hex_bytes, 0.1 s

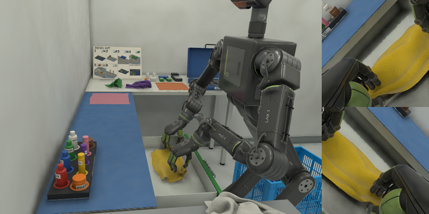R 85 578 1131, 1 100 0, -93 1 -36, 20, tips 15 29 124, 21 64 125, 4 65 125, -13 65 122, -28 67 109. L 106 580 955, -1 100 0, 100 1 -5, 21, tips 15 -29 124, 21 -64 126, 4 -64 126, -13 -65 121, -28 -67 109. Base. Camera 1321, 2 32 95, 100 -5 0

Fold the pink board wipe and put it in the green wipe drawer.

8037E47FE800800800C8980080080080080080080080080080080080080080080080082B7F1800800800C9F800800800800800800800800800800800800800800800800800800
